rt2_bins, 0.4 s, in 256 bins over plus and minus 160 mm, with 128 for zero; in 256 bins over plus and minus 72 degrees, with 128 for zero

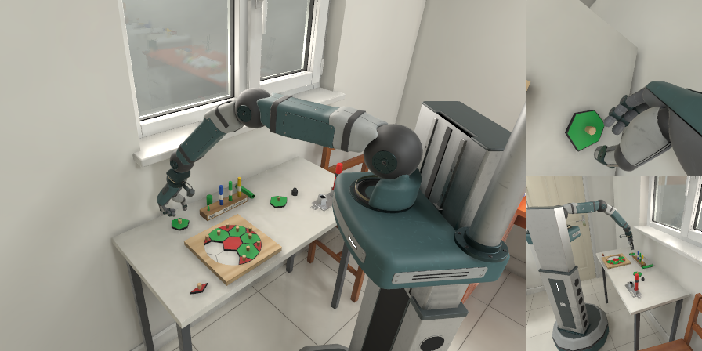R 561 -438 69, -34 -32 -89, 93 1 -36, 27, tips 15 26 125, 24 68 125, 7 68 125. Base. Camera 418 620 859, -13 -84 -52, -99 12 4

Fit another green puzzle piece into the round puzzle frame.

0 127 127 116 152 104 61 183 128 128 128 128 128 128 128 128 128 128 128 128
